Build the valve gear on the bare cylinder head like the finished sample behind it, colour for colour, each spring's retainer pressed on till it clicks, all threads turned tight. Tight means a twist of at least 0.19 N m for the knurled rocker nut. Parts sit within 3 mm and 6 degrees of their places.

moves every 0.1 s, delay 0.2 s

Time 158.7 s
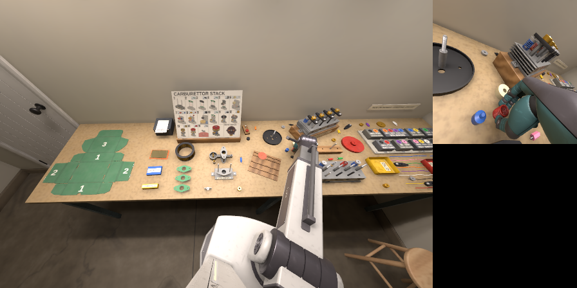C555 R631698383500600499564501577017t515530622i523562623m506562623r492530574l483531564e604643339

Rr500499496l501500496
Rr500499496l500500497
Rr500499496l500500498
R501499501r500500496
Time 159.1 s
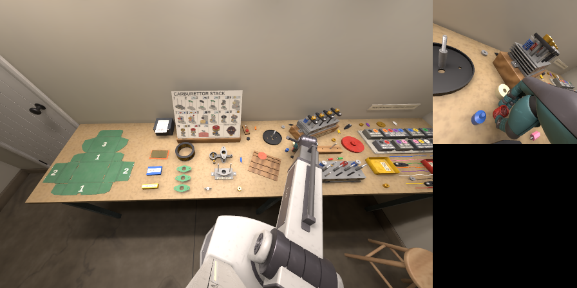C555 R631698383500600499564501577016t515530622i523562623m506562622r492529569l484531559e604643339

R501494501
R501487500500499500500
R501478500500493500500r500500497
R502470499500485500500
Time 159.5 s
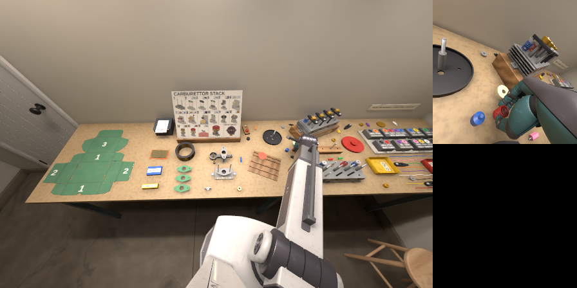C555 R631696383500600499564501577016t515530622i523561623m506562622r492528566l484531557e604642339

R505462496500477500500
R509456493500471500500t501514496m500492497
R516457488501470501500t501516495i499494499m500491497
R523460482501469501500t501517494i499493498m500490496
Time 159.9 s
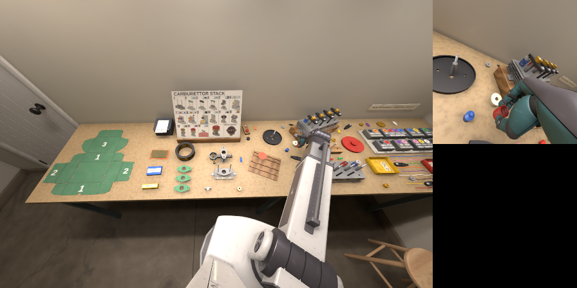C555 R632681382500600499541501591016t515530622i523561623m506562622r492528565l483531557e609631336

R530469477500469501500
R535478473500469501500m499490496
R537489470501469501500
R539496468500469500500
